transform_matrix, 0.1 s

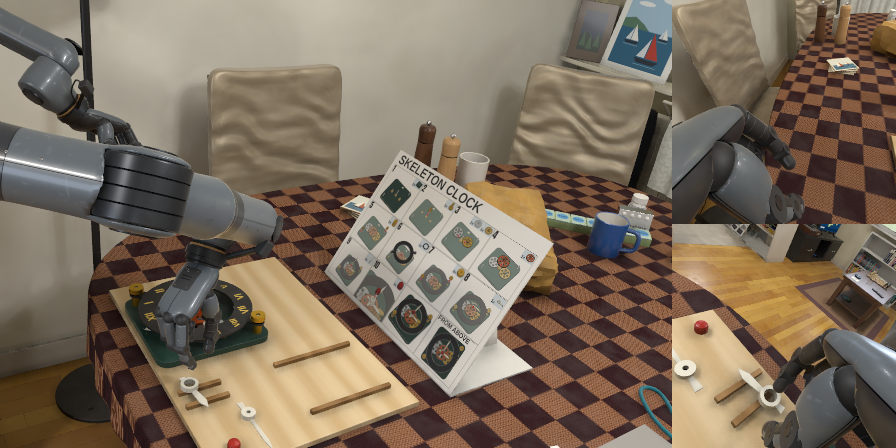R 402 -323 66, 8 -17 -98, -95 -31 -2, 16, tips 17 23 123, 25 68 124, 6 43 74, -13 40 66. L 496 167 175, 18 -51 -84, -87 -48 10, 13, tips 16 -26 123, 25 -67 125, 6 -43 74, -13 -40 67. Base. Camera -12 -1092 736, 59 68 -44, 79 -61 11
right matrix: 0.305 -0.949 0.080 0.402 -0.934 -0.315 -0.169 -0.323 0.186 -0.023 -0.982 0.066; gripper: 0.016; thumb: 0.017 0.023 0.123; index: 0.025 0.068 0.124; middle: 0.006 0.043 0.074; ring: -0.013 0.040 0.066
left matrix: 0.457 -0.871 0.184 0.496 -0.715 -0.482 -0.506 0.167 0.529 0.100 -0.843 0.175; gripper: 0.013; thumb: 0.016 -0.026 0.123; index: 0.025 -0.067 0.125; middle: 0.006 -0.043 0.074; ring: -0.013 -0.040 0.067
base: 0.000 0.000 0.000

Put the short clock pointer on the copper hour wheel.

right matrix: 0.280 -0.957 0.078 0.391 -0.940 -0.290 -0.179 -0.327 0.194 -0.024 -0.981 0.060; gripper: 0.021; thumb: 0.017 0.020 0.124; index: 0.026 0.073 0.125; middle: 0.006 0.044 0.074
left matrix: 0.457 -0.870 0.184 0.496 -0.715 -0.482 -0.506 0.167 0.529 0.100 -0.843 0.175; gripper: 0.014; middle: 0.006 -0.043 0.075
